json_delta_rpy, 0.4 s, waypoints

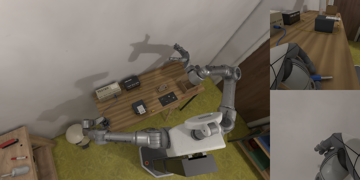R 595 22 735, 55 83 12, 83 -55 -5, 104, tips 9 -10 133, 25 112 135, 7 113 135, -11 113 131. L 332 582 12, -40 -45 -80, -74 67 0, 13, tips 16 -30 122, 18 -71 124, 7 -47 80, -11 -44 71. Base. Camera -22 416 1521, 42 -10 -90, -16 -99 4

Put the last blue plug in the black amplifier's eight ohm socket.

{"right": {"position": {"x": -0.5, "y": -0.3, "z": 0.2}, "rotation": {"roll": 0.1, "pitch": 0.1, "yaw": 0.0}}, "left": {"position": {"x": -0.4, "y": -0.6, "z": -9.6}, "rotation": {"roll": 0.1, "pitch": 0.0, "yaw": 0.0}, "thumb": {"thumb_x": 0.2, "thumb_y": -0.4, "thumb_z": 0.0}, "index": {"index_x": 0.0, "index_y": -0.1, "index_z": 0.0}, "middle": {"middle_x": 0.0, "middle_y": 0.0, "middle_z": 0.1}, "ring": {"ring_x": 0.0, "ring_y": -0.3, "ring_z": -0.8}}, "base": {"forward": -0.1, "left": -0.1, "turn_left": 0.0}}
